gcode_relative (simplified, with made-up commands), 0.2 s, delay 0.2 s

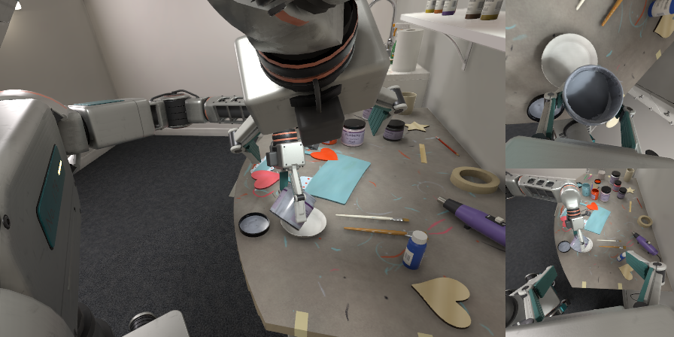R 480 -167 387, 47 49 -73, 84 -51 20, 144. L 581 21 83, -18 -42 -89, -19 -87 45, 88. Camera 272 -412 546, 37 77 -52, 87 -48 -9

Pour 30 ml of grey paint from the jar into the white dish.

T1 G91 G1 X0.0 Y0.0 Z0.0 A0.0 B0.0 C0.0 S144.0
T2 G91 G1 X0.3 Y-0.2 Z-0.4 A-0.6 B2.0 C-0.2 S84.8
